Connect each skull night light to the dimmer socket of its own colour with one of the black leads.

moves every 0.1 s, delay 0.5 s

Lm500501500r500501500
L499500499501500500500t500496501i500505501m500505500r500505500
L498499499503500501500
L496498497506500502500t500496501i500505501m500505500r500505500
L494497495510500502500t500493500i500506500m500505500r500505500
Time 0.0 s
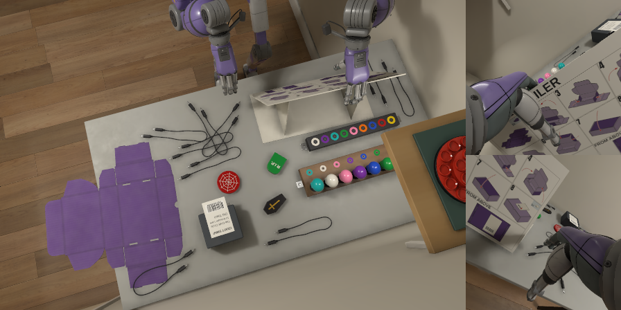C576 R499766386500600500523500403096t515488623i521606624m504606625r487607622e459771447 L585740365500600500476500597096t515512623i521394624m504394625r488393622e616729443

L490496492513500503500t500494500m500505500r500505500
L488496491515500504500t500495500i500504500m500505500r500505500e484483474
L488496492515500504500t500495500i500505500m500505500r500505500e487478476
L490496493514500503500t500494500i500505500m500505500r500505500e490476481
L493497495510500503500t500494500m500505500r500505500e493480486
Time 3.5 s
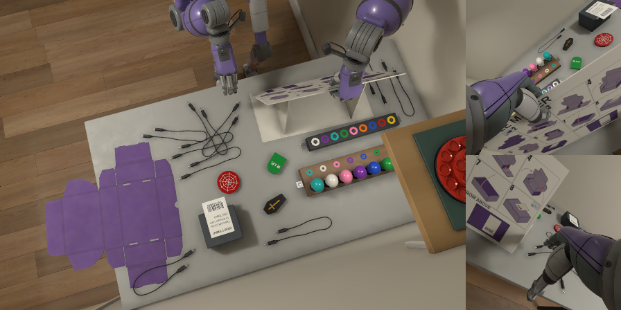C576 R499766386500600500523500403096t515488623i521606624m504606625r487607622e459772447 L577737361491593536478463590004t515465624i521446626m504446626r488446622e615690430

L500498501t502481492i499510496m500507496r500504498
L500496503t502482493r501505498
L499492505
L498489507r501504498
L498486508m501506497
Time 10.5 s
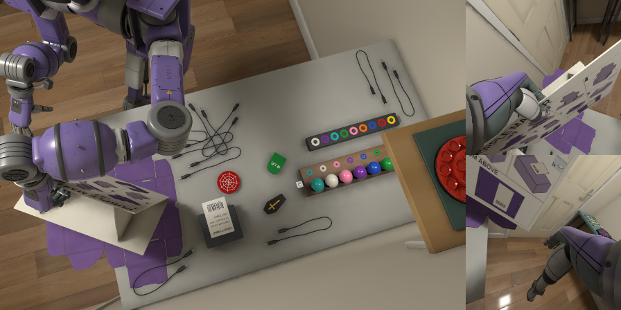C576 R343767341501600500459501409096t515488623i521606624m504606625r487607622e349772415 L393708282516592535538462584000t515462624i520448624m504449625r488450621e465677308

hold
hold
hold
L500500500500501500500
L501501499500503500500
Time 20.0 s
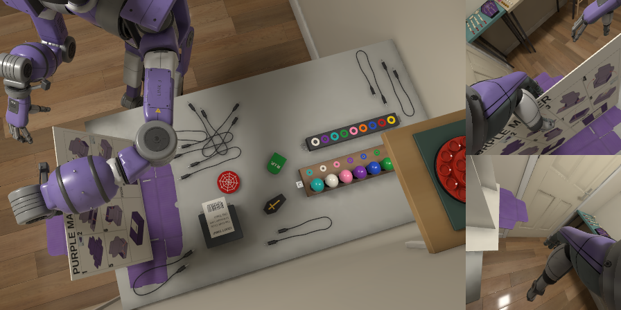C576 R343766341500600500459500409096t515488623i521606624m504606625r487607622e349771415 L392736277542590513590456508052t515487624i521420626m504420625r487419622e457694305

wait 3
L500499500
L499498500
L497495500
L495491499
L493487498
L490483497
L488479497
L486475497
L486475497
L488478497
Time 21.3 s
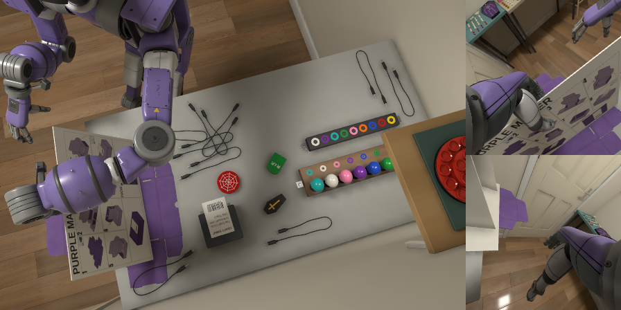C576 R343766341500600500459500409096t515488623i521606624m504606625r487607622e349771415 L390733277542590513590456508052t515487624i521420626m504420625r487419622e454692305

L490483497
L493488498
L496492499
L498496500
L499499500
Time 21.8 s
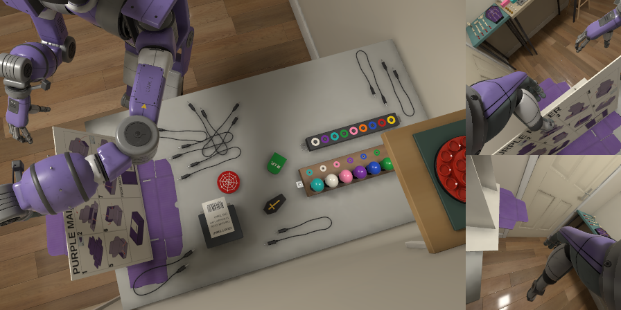C576 R343766341500600500459500409096t515488623i521606624m504606625r487607622e349771415 L384722275542590513590456508052t515487624i521420626m504420625r487419622e444685306

hold
hold
L502495500
L504488501
L509477501499499500500
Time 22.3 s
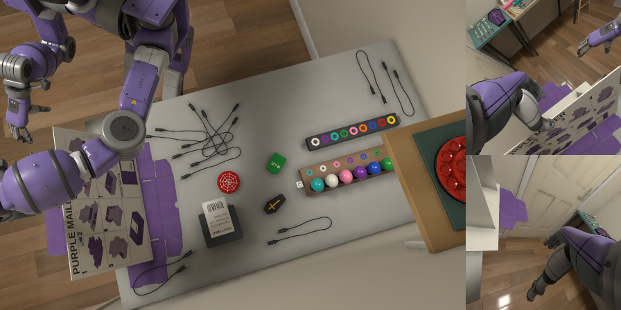C576 R343766341500600500459500409096t515488623i521606624m504606625r487607622e349771415 L381717274542590513590456508052t515487624i521420626m504420625r487419622e440683307

L516469500499497500500e513482503
L525473498497491502500
L532483494496484503500
L536495491495481503500
L536504490494481504500
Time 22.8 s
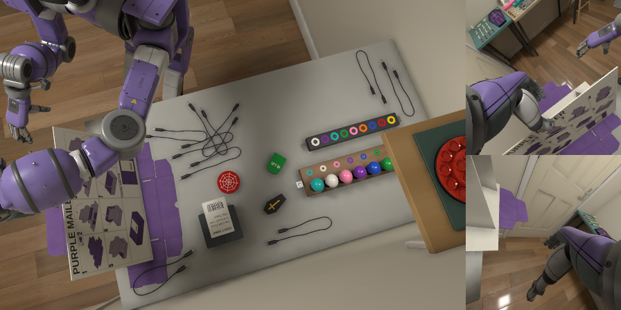C576 R343766341500600500459500409096t515488623i521606624m504606625r487607622e349771415 L383712274542590513590456509052t515487624i521420626m504420625r487419622e441681307

L537511490494480504500
L537514489495480503500
L536517488495481503500
L535518488495482503500e538509510
L535518489495483503500
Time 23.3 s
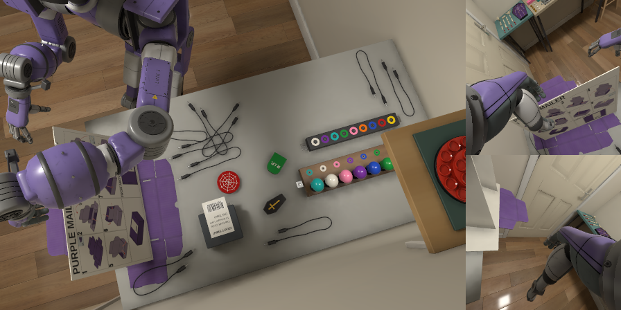C576 R343766341500600500459500409096t515488623i521606624m504606625r487607622e349771415 L399705271534593515586463536052t515487624i521420626m504420625r487419622e461679307

L536519489494483503500
L535521489495482504500
L536521488495482504500
L534520489495482503500
L535520489494482503500
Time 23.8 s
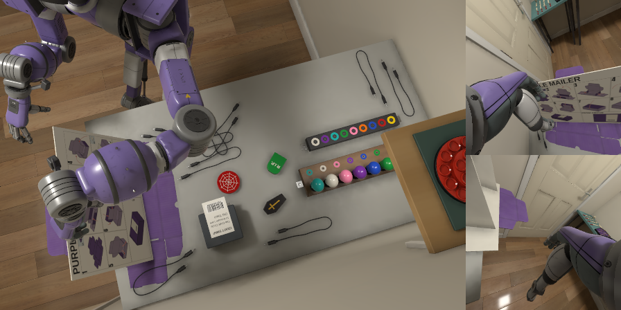C576 R343766341500600500459500409096t515488623i521606624m504606625r487607622e349771415 L418713265522596516569473567052t515487624i521420626m504420625r487419622e483685311

L534519489494482503500
L534519490495482503500
L535519490495481503500
L533516490494481503500
L529512491494482503500
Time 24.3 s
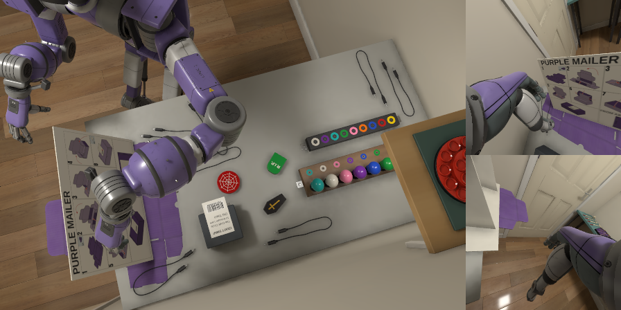C576 R343766341500600500459500409096t515488623i521606624m504606625r487607622e349771415 L436725259511599511545485588052t515487624i521420626m504420625r487419622e499691320

L525509493495485503500
L517506496497489502500
L510504497498493501500
L504501499
L501500500
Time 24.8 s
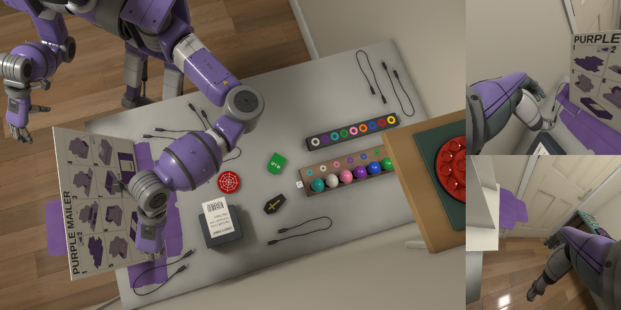C576 R343766341500600500459500409096t515488623i521606624m504606625r487607622e349771415 L453733253503600503513496599052t515487624i521420626m504420625r487419622e509695328

L500500500500500500500
hold
L500500500i500499500
Lt500503501i500496501m500505498r500501500
Lt500510501i498487501m500518489r500515495
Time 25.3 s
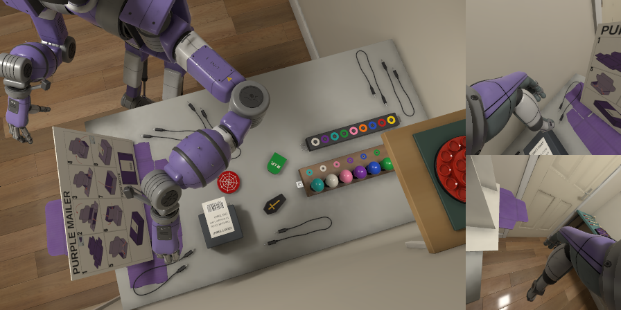C576 R343766341500600500459500409096t515488623i521606624m504606625r487607622e349771415 L458735251500600500502500600052t515487624i521420626m504420625r487419622e511696330

Lt500519500i496480499m501531471r501534478
Lt500521498i495480497m502530458r502537458
Lt500516498m502516464r503523454
Li498494498m501506479r502508470
Lm501501492
Lm500501496r500500494
hold
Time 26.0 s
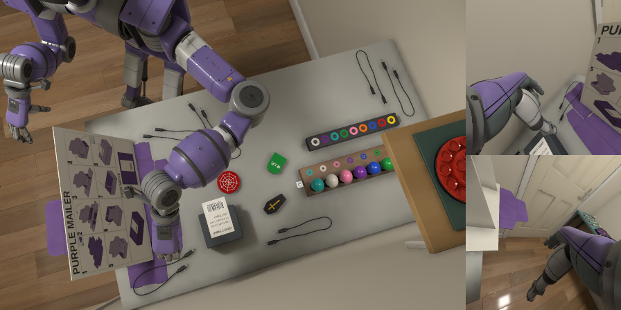C576 R343766341500600500459500409096t515488623i521606624m504606625r487607622e349771415 L458735251500600500502500600063t515504625i517400625m505451597r488452599e511696330

hold
hold
hold
hold
hold
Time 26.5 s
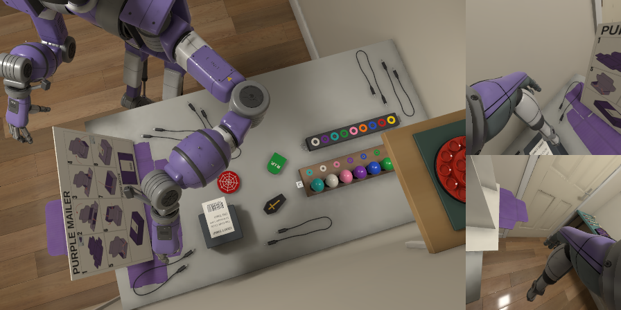C576 R343766341500600500459500409096t515488623i521606624m504606625r487607622e349771415 L458735251500600500502500600072t515512623i515394623m506456574r490460567e511696330

Ri499500500m500490500r500497501
Ri497500500m500466493r500476499
Ri495500500m501445471r501442481
Ri495500500m502451457r502440455
Rm502473461r503461449
Rm501492479
Rm501498493r501499488
Rm500499495r500500495
Rr500501496
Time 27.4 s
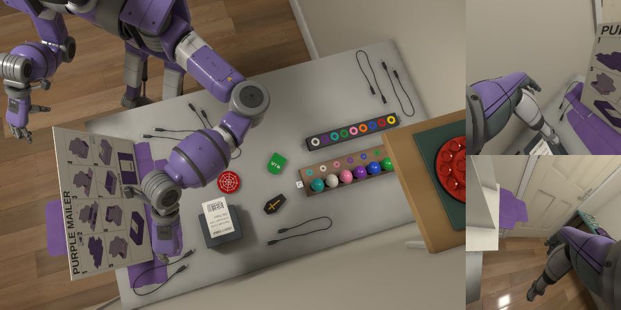C576 R343766341500600500459500409079t515488623i517605624m505560608r487563614e349771415 L458735251500600500502500600072t515512623i515394623m506456574r490460566e511696330

hold
hold
hold
hold
hold
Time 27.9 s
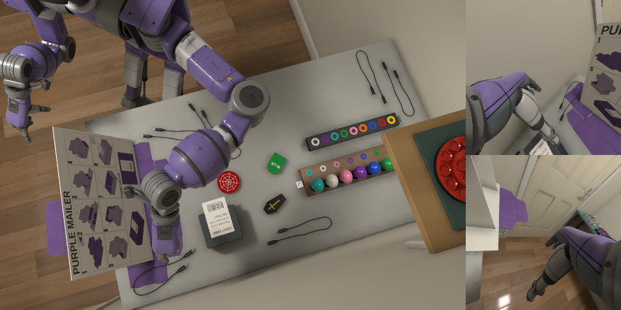C576 R343766341500600500459500409072t515488623i515605624m506544576r490540568e349771415 L458735251500600500502500600072t515512623i515394623m506456574r490460566e511696330

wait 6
Ri500498501 L500501500t500497501i500502501
R497500499t500506502i500488502e495499502 L501505498500498500500t500490501i500513502
R493500499t500511501i500483501e488497503 L502512495500495500500t500485501i500518498
R486500497499499499500t500511501e481496505 L503523490500491500500t500487499
R479501496498498499500t500511500i500490500e481496506 L505533485500488500500t500490494i500510489e491505491
R474501495498498499500t500511500i500489500 L506542480500485500500t500490488i501510485e486507486
R472501494498498499500t500512500i500487500 L507545477499484500500t501489484i501511487
R469501493498498499500t500511500i500488500 L508549477500483500500t501490487i501510493
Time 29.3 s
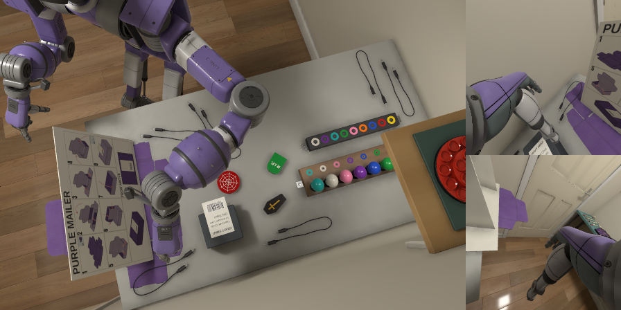C576 R342766341500600500459500409061t515493624i515594626m506543575r490540566e347771415 L459737251500600500498500600056t515503625i515407625m506456574r490460566e510696330

R468501493498498498500t500510500i500488500 L509550476500483500500t501488493i501510498
R467501494498499498500t500510500i500490500 L508550477499483500500t501490498
R466501494497499499500t500509500i500495500 L507551479499483500500t501490499i501505500
R467501494497498499500t500510500i500497500 L505548483499486500500t500497500i500501500
R472501494498498499500t500501499i500497499 L504541488499489500500t499503499i500503499m500500499r500500499
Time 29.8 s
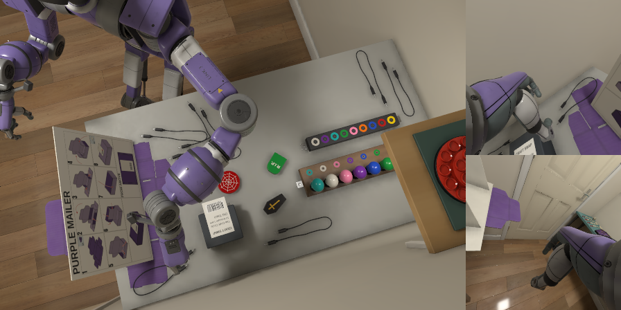C576 R328767338502600497462498407034t515511625i515576625m506543575r490540566e338769417 L462760240500600501471499596029t516485609i516425608m506456574r490460566e502701323

R481500496498499500500t500506499i501491498m500500498r500500499 L502530494499494500500t500504500i500502500m500500501r500501500e481512494
R489500498t500503500i499500500m500501500r500500501 L501519498t500498500i500502500m500500501
Rt500504500i500498500m500500499r499500500 L501509500m500500501r500500501
R499501500t501510498i501493498m500500498r500500498
Rt500501500i500501500m500500501r501500500 Lt500499499i500502499m500500499r500499500
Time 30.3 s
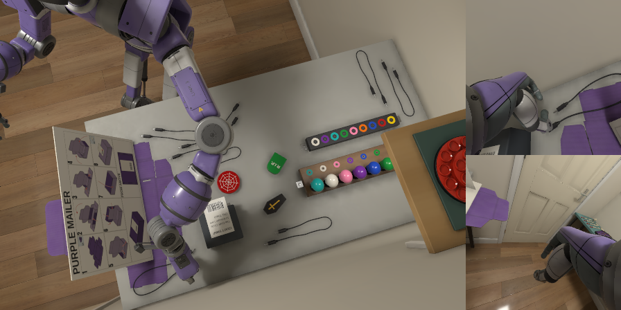C576 R311767335506600493465495406016t515524625i515566625m506543575r490540566e331766418 L465785230500600500447500585015t517475606i517433607m506456574r490460566e487713315

Ri499505501r500500501 Lt501496498i501506498m500500497r500500497
Ri499507502m500500502 Lt500501500i500501500m500499500r500500499
Lt500497499i500503499m500500499r500500499
Lt500500501i499497501m500500502r500500502
Lr500500501
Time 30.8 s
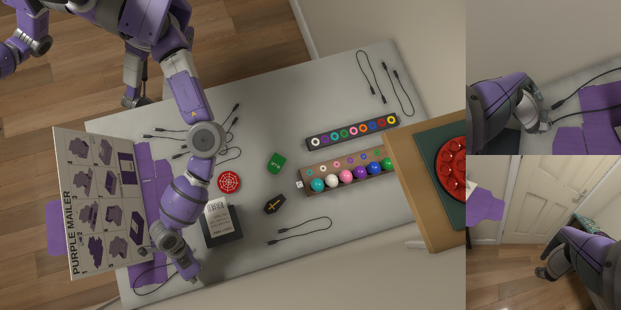C576 R308767334505600492465494406005t516531623i516559624m506543572r490540565e330765418 L466790230500600500446500584012t517473606i517435607m506457574r490460566e485715314

hold
hold
L499502499
L497504498
L494506497
L492508497500500499500
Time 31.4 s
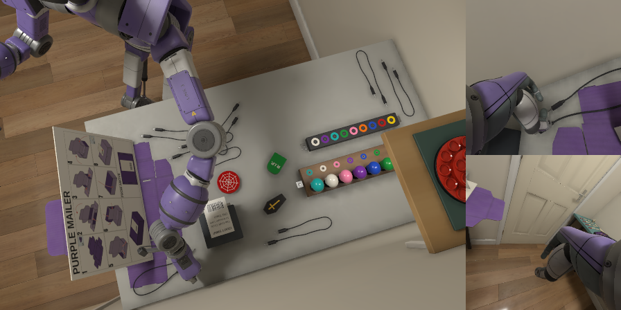C576 R308767334505600492465494406012t515528624i515566626m506544575r490540566e330765418 L466790230500600500446500584010t517471606i518435607m506457574r490460566e485715314

L493510497
L496511498
L499510499
L500506500
L500502500500500500500
L500501500
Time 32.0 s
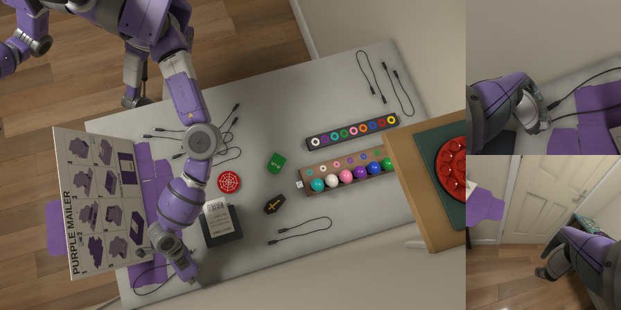C576 R308767334505600492465494406012t515528624i515566626m506544575r490540566e330765418 L463793229500600500446500584010t517471606i517435607m506457574r490460566e480717313

hold
hold
hold
L500502500
L500504500
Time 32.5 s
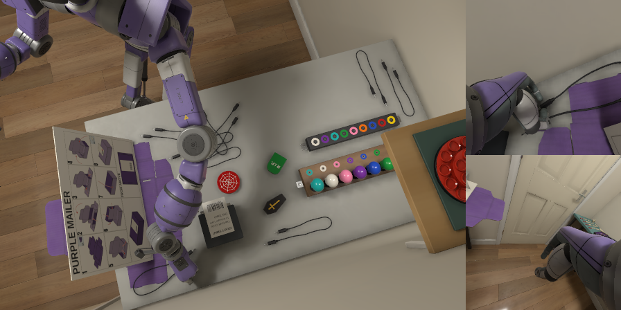C576 R308767334505600492465494406012t515528624i515566626m506544575r490540566e330765418 L462796228500600500446500584010t517471606i517435607m506457574r490460566e478719313

L500504500
L500505500
L500500500i500500501
hold
hold
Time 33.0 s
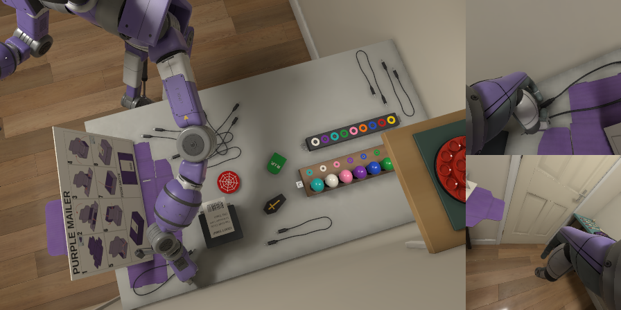C576 R308767334505600492465494406012t515528624i515566626m506544575r490540566e330765418 L462797228500600500446500584010t517471606i517435607m506457574r490460566e478719313

hold
hold
hold
Lt500495500i500505500
hold
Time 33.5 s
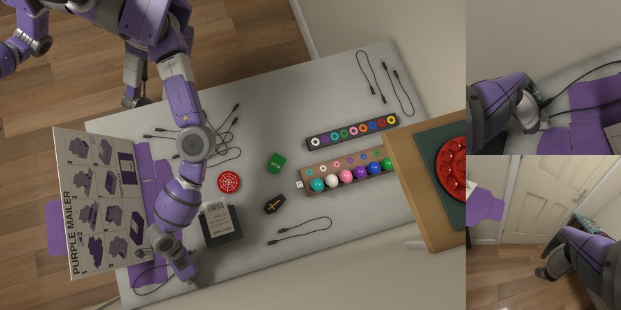C576 R308767334505600492465494406012t515528624i515566626m506544575r490540566e330765418 L462797228500600500446500584010t517471606i518435608m506457574r490460566e478719313

Li500505500
Li500505500
Li500505500
Lt500498500i500505500
Lt500501500i500501500
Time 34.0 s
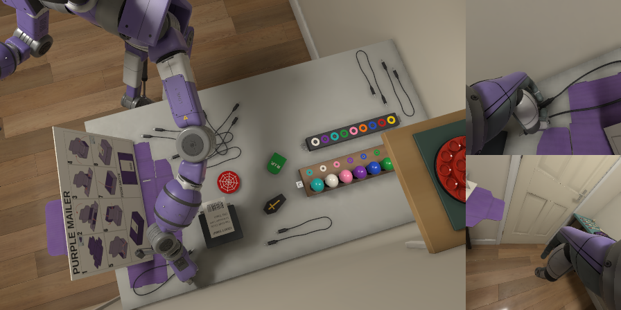C576 R308767334505600492465494406012t515528624i515566626m506544575r490540566e330765418 L462797228500600500446500584005t517468606i518438608m506457574r490460566e478719313

Lt501497498i501504498m500500498r500500499
Lt501496498m500500497r500500497
Li501504498m500500497
Lm500500497r500500497
Lr500499498
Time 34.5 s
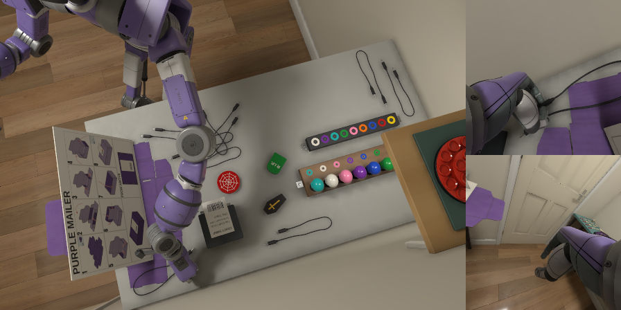C576 R308767334505600492465494406012t515528624i515566626m506544575r490540566e330765418 L462797228500600500446500584002t517466606i518443608m506457574r490460566e478719313

Lm500500498
hold
hold
R501500503499499500500 L500495500
R501500507498498500500 L500487501
R502500515497495500500 L499476504500502500500
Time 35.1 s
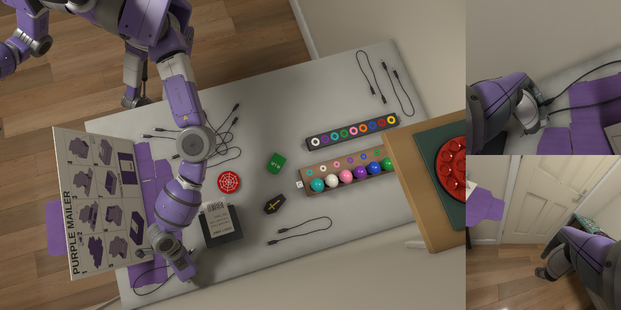C576 R308767334505600492465494406012t515528624i515566626m506544575r490540566e330765418 L462797228500600500446500584000t518465606i519443608m506457569r490459562e478719313

R503500522495493499500 L497468508501505500500t500496498i500505498m500500499r500500499
R504500525495493499500 L497466513502510500500t500495498
R504501524495493499500 L496466516502514501500i501506497m500499498r500500498
R504501522495493499500 L495467518502516501500t500493497i501507496m500499498
R503500521495493499500 L494468520502517501500t501493497m500499498r500499498
R503500520496494499500 L494469521502517501500t501492497i502508496m500500498r500499498
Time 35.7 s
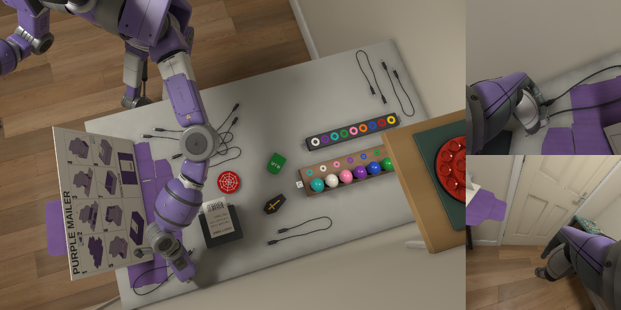C576 R309767338506599489470491405012t515528624i515566626m506544575r490540566e332765426 L462790229501600500447500585000t518465606i519444608m506457569r490459562e484715314

R503501519496494499500 L494469521503516501500e522484514
R503501518496494499500 L494471522503516501500t501491496i502509495m500500498r500499498e519483513
R503501518497495499500e511499516 L493471522502516501500
R503501518497495499500e511500515 L493470523502516501500
R503501518496495499500 L493470523503516501500
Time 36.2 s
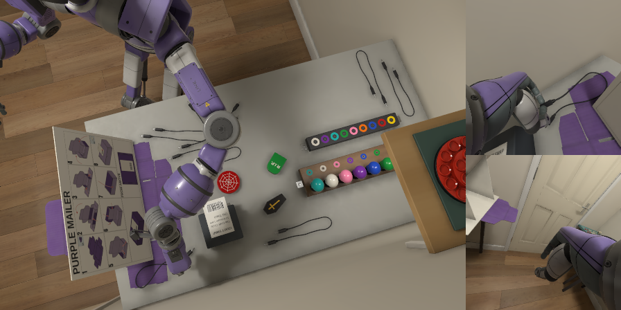C576 R311767350510597480482482403012t515528624i515566626m506544575r490540566e336765440 L460772239500600503472497596000t518465606i519444608m506455566r490458559e499706321

R502500518496495499500 L493469523503516501500t501491495m500499499r500500499
R502500517497495499500 L493471523502515501500
R502501517497495500500 L493470524502516501500
R503501517497495500500 L494471524502516500500
R503501516497495499500 L493470524502515500500
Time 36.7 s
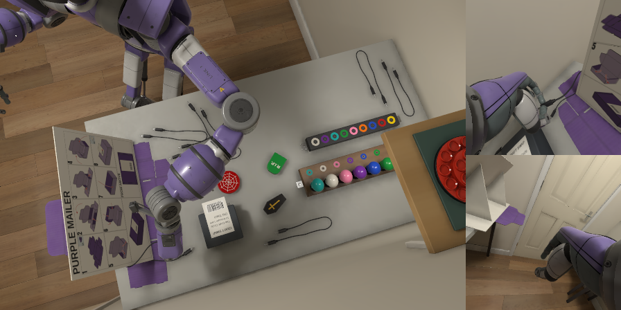C576 R313767360513596474492475404012t515528624i515566626m506544575r490540566e342765450 L456756251501600506501494600000t518465606i520445608m506455564r490457557e509699328

R502501516497495499500 L493471524503515501500
R502501516497495499500 L493470524503516501500
R503500516496495499500 L493470524502516501500
R503500516496495499500 L493470524502516501500
R502501516497495499500 L493472523503516500500
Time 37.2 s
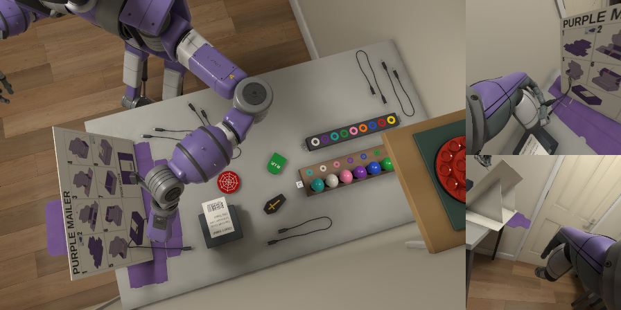C576 R315767369516594469500469405012t515528624i515566626m506544575r490540566e347763457 L453740264502600509530491595000t518465606i520445608m506455563r490457556e514695335

R502501516497495499500e508498505 L493471523503516500500
R502501515497495500500 L493471523502516501500
R502500515497495500500 L493471524502516501500
R502500516497496499500 L493472523502516501500
R502501516497495499500 L493471522503516500500
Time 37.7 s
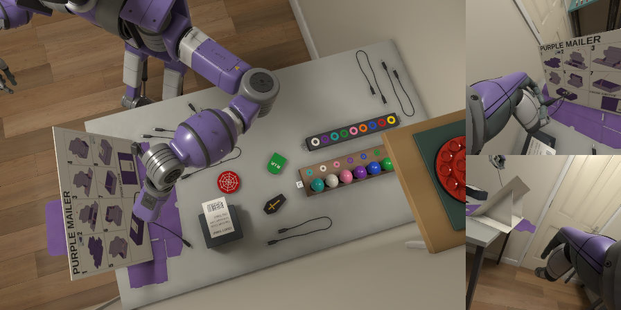C576 R316767378521591464508462408012t515528624i515566626m506544575r490540566e351761463 L449724277504599512556488582000t518465606i520445608m506454563r490457556e516693337

R502501515497495499500 L493471522503516500500
R502501515497495499500 L493472522502517501500
R503501515496495499500e502498503 L494472521502517501500e493490492
R503500515497495499500 L495474519502516500500
R502500513497496500500 L495477517502514500500
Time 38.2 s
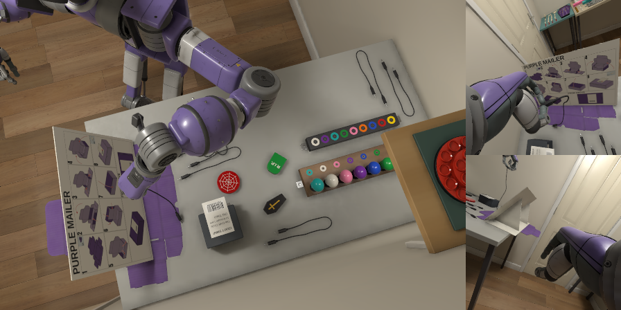C576 R317768386525589461516456411012t515528624i515566626m506544575r490540566e355759466 L446709290507599513578486561000t518465606i520445608m506454563r490457556e515690336

R501500509498497500500 L496485511502510500500
R500501505 L498491506502505500500
R500501502500499500500 L499496503501502500500
hold
L500500500
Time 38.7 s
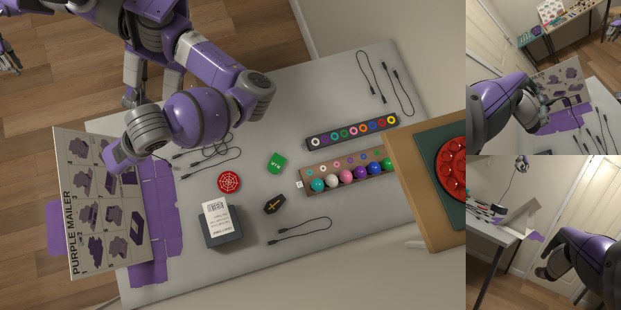C576 R319768394530586458523451416012t515528624i515566626m506544575r490540566e357758468 L443694301511598514593485534000t518465606i520445608m506454563r490457556e511686331

hold
hold
hold
hold
hold
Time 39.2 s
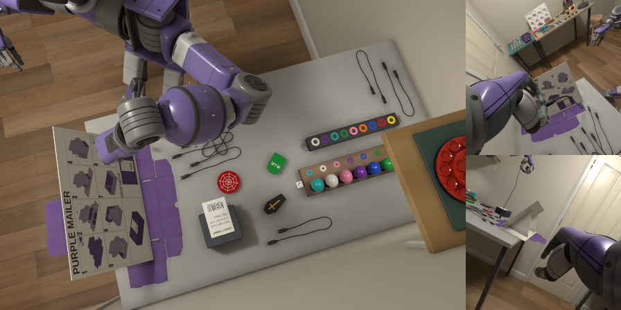C576 R319768396530585457525449417012t515528624i515566626m506544575r490540566e357758469 L442690303512598515595485527000t518465606i520445608m506454563r490457556e510685330

hold
hold
hold
R500499500 L500499500
R500493500e497489507 L500493501e496502495
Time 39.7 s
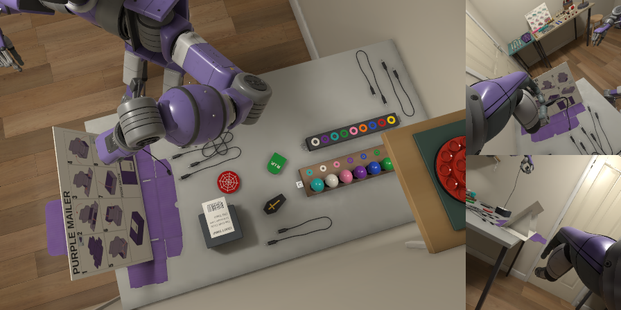C576 R319768396530585457525449417012t515528624i515566626m506544575r490540566e357758469 L442690303512598515595485527000t518465606i520445608m506454563r490457556e510685330

R500485499499500500500e495478513 L500484502499500501500e491503490
R500481499e495472514 L500480501e487500489
R500485500e496475511 L500485499e486501489
R500492501501500500500e497481509 L500493498501500499500e485506489
R500499502e498491506 L499501498e489509491
